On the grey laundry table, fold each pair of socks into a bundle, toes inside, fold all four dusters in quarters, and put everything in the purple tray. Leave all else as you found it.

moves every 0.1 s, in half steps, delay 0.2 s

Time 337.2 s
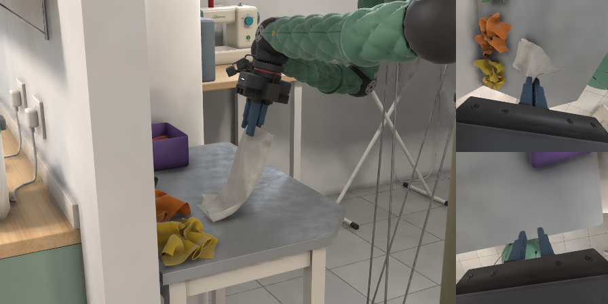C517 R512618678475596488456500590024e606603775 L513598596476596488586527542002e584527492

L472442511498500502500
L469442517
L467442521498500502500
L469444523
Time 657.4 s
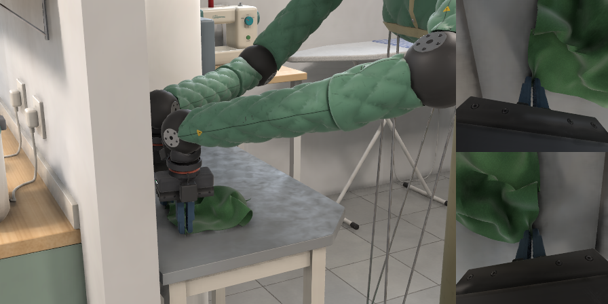C517 R464640598504600493412500452003e522580714 L478640559497600508596500528006e587545500

hold
R502500502
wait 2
R506492504498500502500 L508492502500498502500
R508482504496500502500 L512482500500496504500
R510472506494500502500 L514472500500496506500
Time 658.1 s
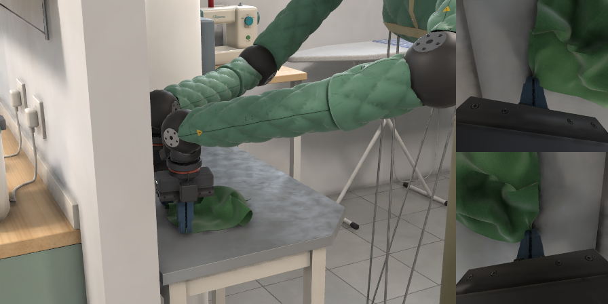C517 R465640598504600493412500452003e522580714 L478640559497600508596500529002e587545500

R512468506494500502500 L516468501500496506500
R514466506494500504500 L520468501500496504500
R516466507494500504500 L520468499500496504500
R516466507494500504500 L522466499500496506500
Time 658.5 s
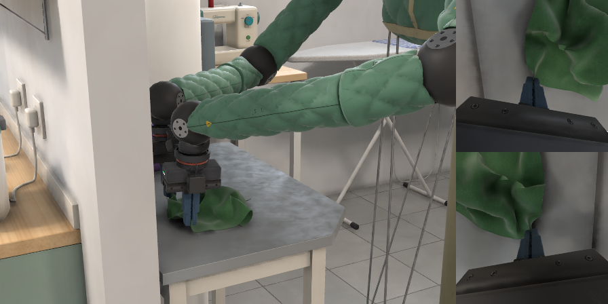C517 R467635599502599489412496452003e523580719 L481635559493599508595504532002e591544496

R516466507494500504500 L526466497500496508500
R520464505494500506500 L530464495500496508500
R524464503494500506500 L532462495500496506500
R528464505494500506500 L534462495498496506500
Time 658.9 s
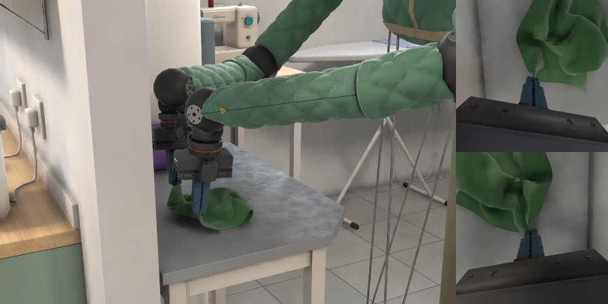C517 R470628600499599485412492453003e524581723 L486628558488599507594509534002e597541492

R528462505492500506500 L536462495498496508500
R528462503492500506500 L538462495500496508500
R530460503492500506500 L538460493500496506500
R532462503494500508500 L540462495500496506500e529478481
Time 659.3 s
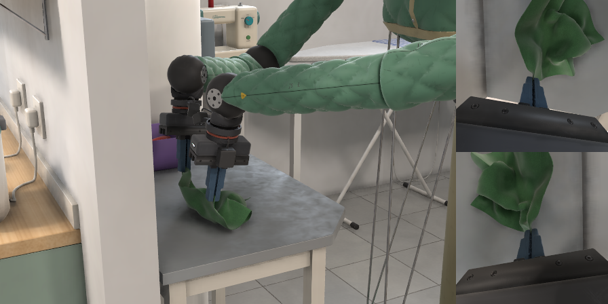C517 R475620601494598480413485453003e525582728 L493621557482598506592514537002e605537487

R532462505494500508500 L540462497498496508500
R532464505494500506500 L538462497498496508500
R530464505492500506500 L538464499500496506500
R530464505494500506500 L538464501500498504500
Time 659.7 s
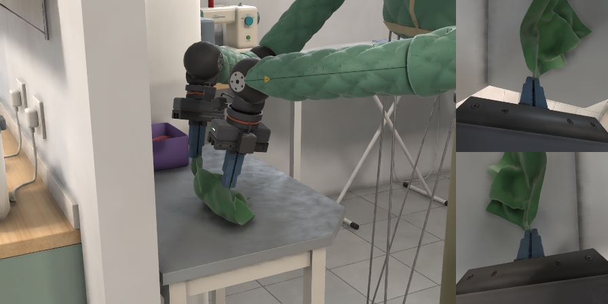C517 R482613601489596475414478454003e527583732 L502613555477597505590519540002e614532482

R530466507496500504500 L538466503498498504500
R532466507496500504500 L538464503498498504500
R532466507494500504500 L538466503498498504500
R534464507494500504500 L538464505498500504500
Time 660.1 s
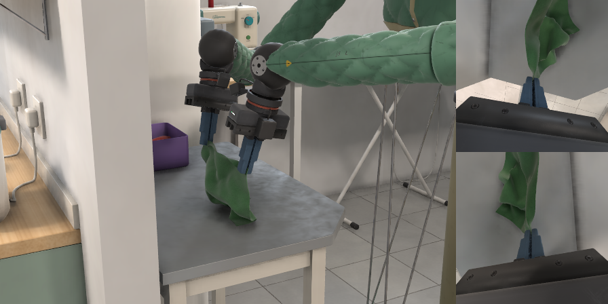C517 R488606602486595471415474455003e528583736 L510606555474596503588523541002e621528478

R534464507494500504500 L538466505498498506500
R534466507496500506500e508506500 L538466505498498506500
R534466509496500506500 L540466505498498504500
R534468509496500504500 L538468507498500504500
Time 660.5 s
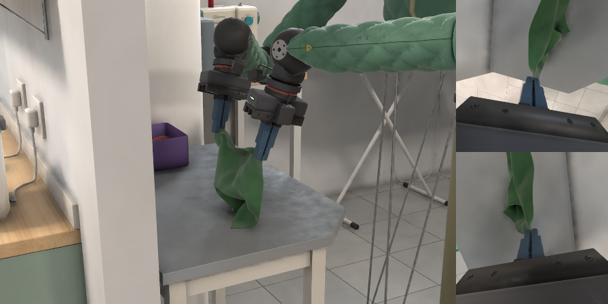C517 R494599603483593468415470456003e530584739 L516600555471596502587526541002e628524475

R534470511494500504500 L538468509498498504500
R534470513494500506500 L538468511498498504500
R535470515496500506500 L538470513498498504500
R539468515496500504500 L541470515
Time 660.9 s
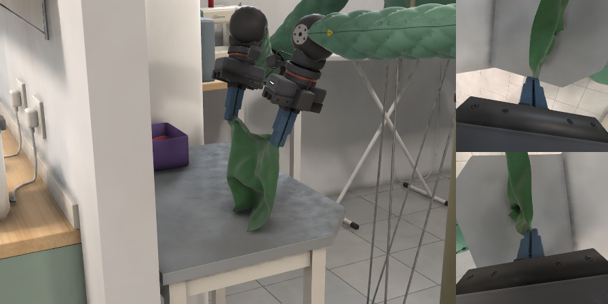C517 R502592604480591464417464458003e532585741 L525592557467594500586530542002e635520473

R541470517496500504500 L543470518498500502500
R541470519496500504500 L545468520
R543470522 L545470520498500502500
R543472522498498504500 L543472520498500502500
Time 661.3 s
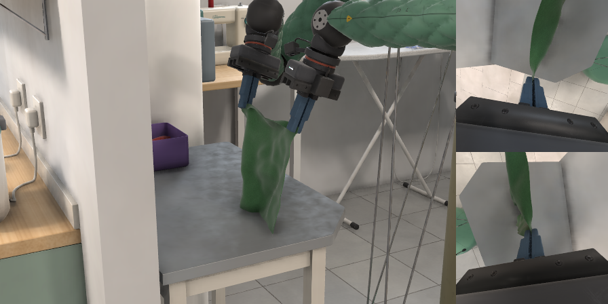C517 R510586608476589461418460459003e534586744 L534586559465594499585532542002e640517472

R541474521 L541474519498500502500e512484494
R535478517496500504500 L533478517
R526484513496500504500 L524482513500500502500
R514490508 L516490509500500502500
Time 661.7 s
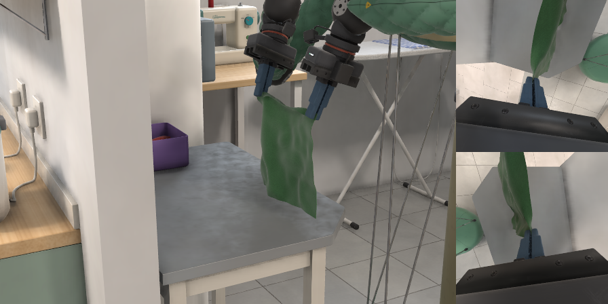C517 R519580612475588459419458459003e536587747 L543581563464593498584534542002e644514470

R506494504
R502498502
hold
hold
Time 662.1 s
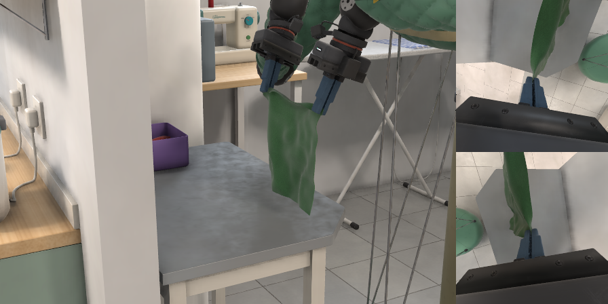C517 R522579613473587458420456460003e537587749 L546579564463593498584534542002e646513470

hold
hold
hold
hold
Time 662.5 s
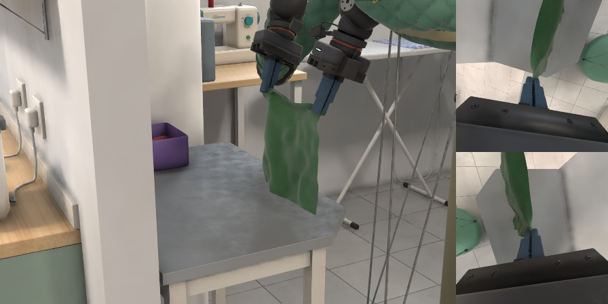C517 R522579613474587458420456460003e537587749 L546579564463593498584534542002e646513470

hold
hold
hold
hold
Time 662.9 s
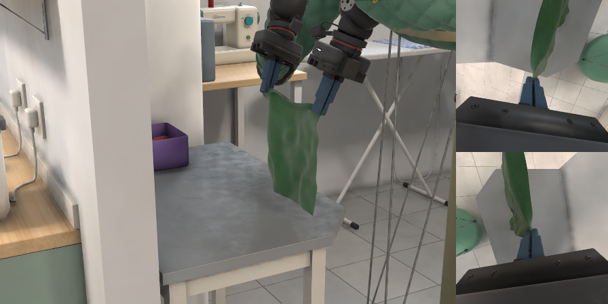C517 R522579613474587458420456460003e537587749 L546579564463593498584534542002e646513470

hold
hold
hold
R500498502 L500498502
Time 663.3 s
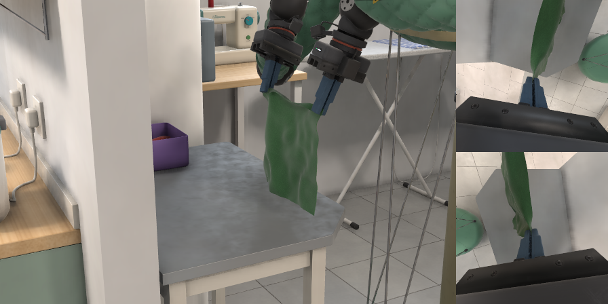C517 R522579613474587458420456460003e537587749 L546579564463593498584534542002e646513470

R494502498502500498500 L494502498500500498500
R488506496502500494500 L488506496502500496500
R484510493504500492500 L484510493504500494500
R480512491504500494500 L480512491504500494500
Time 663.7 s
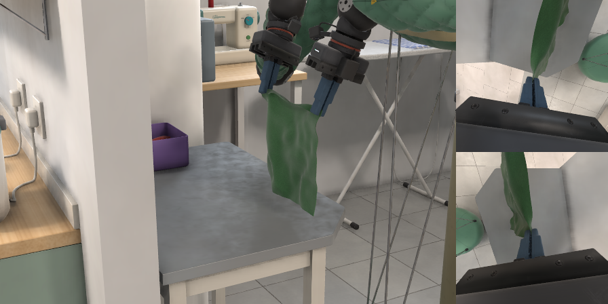C517 R521580612475588459419458459003e536587748 L545580564464593498585533542002e645513470

R478512491504500494500 L478512491502500494500
R476514491504500494500e495502478 L476512489502500494500
R476516491504500494500e495502478 L476514489502500494500
R474516489504502492500 L474516489502498494500
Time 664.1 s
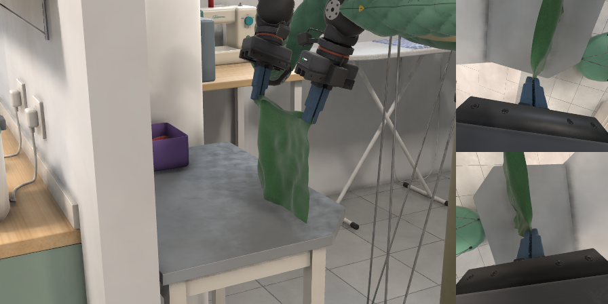C517 R517583610479590462417463458003e534586745 L541583561468595500586528543002e643514470

R474516489504502492500 L474516489502500494500
R476516489504500494500 L476516489504500492500
R476518491504500494500 L476518491504500492500
R478520491504500492500 L476518491504500492500
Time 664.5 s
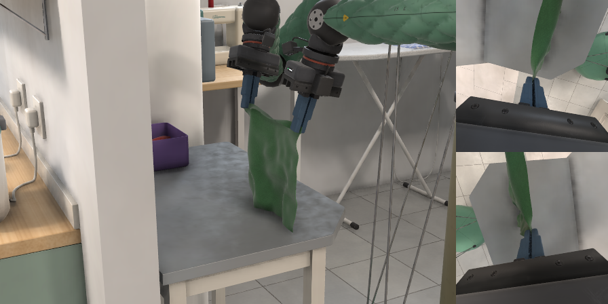C517 R510587607484593466415470457003e533586741 L534588558474596503587523543002e639516471

R478522491506500490500 L476520491502500492500
R476522489506500490500 L476522489502500492500
R474524489506502490500 L476526489504500492500
R476526491506502492500 L476526489504498492500
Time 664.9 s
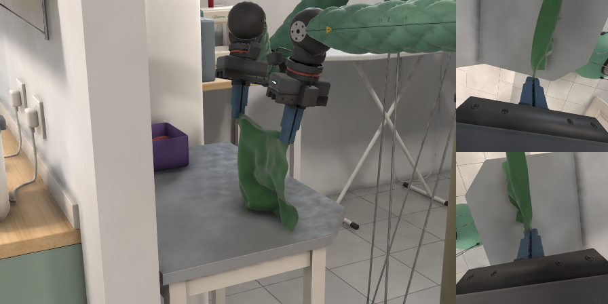C517 R505592604490595470413477456003e531586738 L529592556480598506589516544002e635518472

R476524491506500492500 L476524491504500492500
R476524491506500490500 L478524491504500492500
R478524491506500490500 L478524491504500492500
R478524491506500492500 L478524491504500492500
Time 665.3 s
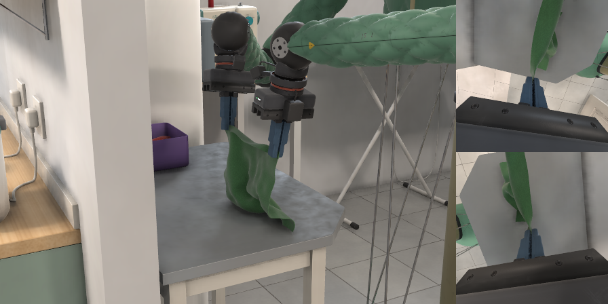C517 R499598602496597474412485456003e530585733 L523599553486599509589509544002e631521474

R478524491506500492500 L478524491502500492500
R478524491504500492500 L480524491502500494500e472512509
R480522491502500494500 L480522491502500496500e472510509
R480524491504500494500 L478522491502500494500
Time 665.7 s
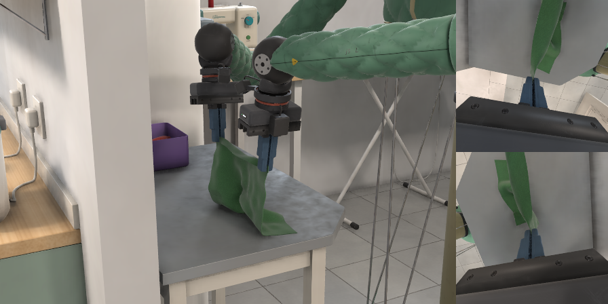C517 R494604599503598479411493455003e528584728 L518605550492599512590502544002e626524475

R480524491504502494500 L478524491502500494500
R478524491504502494500 L478524491502500494500
R480522491504500494500 L480522493502500496500
R482522493504500494500 L482520493502500496500
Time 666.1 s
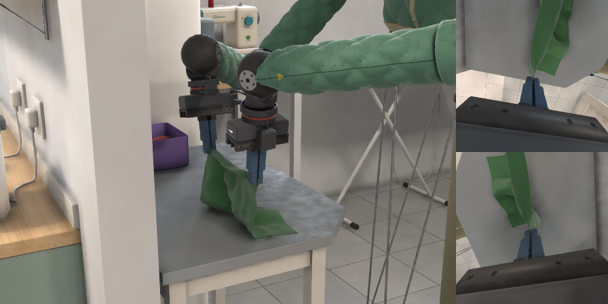C517 R489610597508598482410499456003e527584724 L513611548496599514590497544002e622526477

R484520495502500494500 L484518493502500494500
R486516496502500494500 L486516496502500494500
R488512496504500494500 L488512496502500494500
R492508498504500494500 L492508496
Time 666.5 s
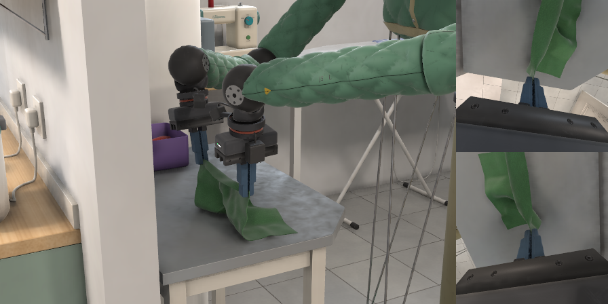C517 R486615595512598484411504456003e526583720 L510615546499599516590494544002e618529479

R498502500502500496500 L496502500500500498500
R500498502
hold
hold
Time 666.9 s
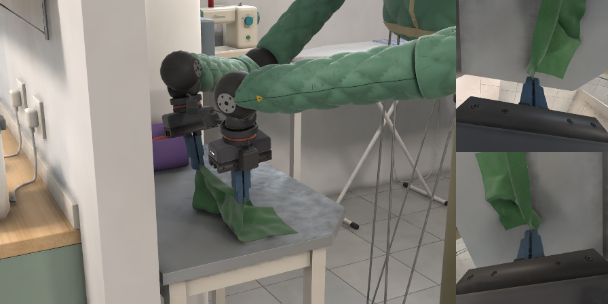C517 R484618594516598487411508456003e525582717 L507618545502599517589490544002e615530480

L502498502
R498498502 L500498500
R492500498502500502500 L494498498498500500500
R486500496504500504500 L488498496496500500500
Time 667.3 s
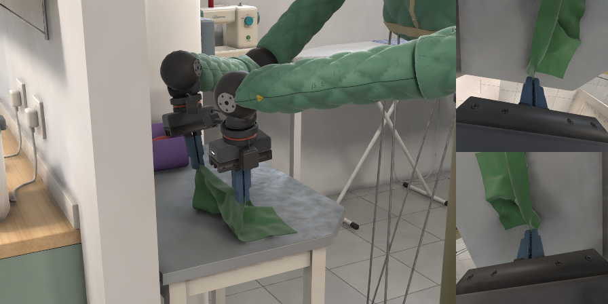C517 R484617594516598487411508456003e525582717 L507618545502599517589490544002e615530480

R482498493504500506500 L484500493496500500500
R480498493504500506500 L482498491494500500500
R478498491504498506500 L480498491494500502500
R476500491504500506500 L478500491494500502500
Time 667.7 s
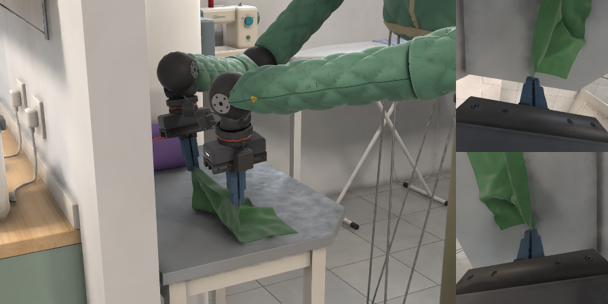C517 R480618592512599489411506456003e523581715 L504618543503599515589491544002e613531481

R474498491504500506500 L478500489
R474498491504500506500 L478498489496500500500
R474500491504500506500 L480498489494500500500
R476500491504500506500 L480500491494500502500
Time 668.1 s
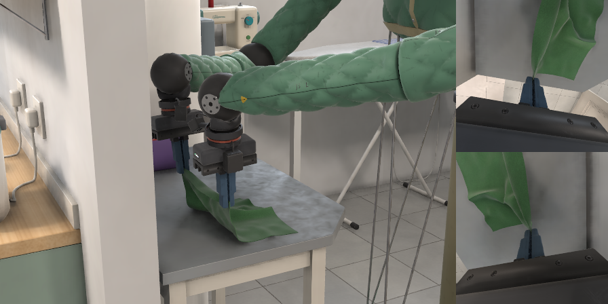C517 R474618590508599492411504455003e520578711 L500619541502599511589493544002e610531482

R478498493504500506500 L482498493494500502500
R482496493504500506500 L484498493494500500500
R486498496504500506500 L488498496494500500500
R492498498 L492498498
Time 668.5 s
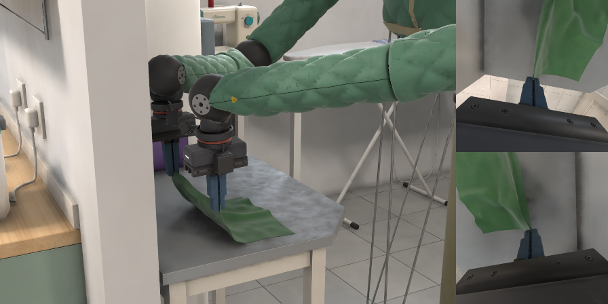C517 R469619588504600496410502456003e518575707 L495619539501600507589496544002e607532484

R498498502502500502500 L498496500498500502500
hold
hold
hold
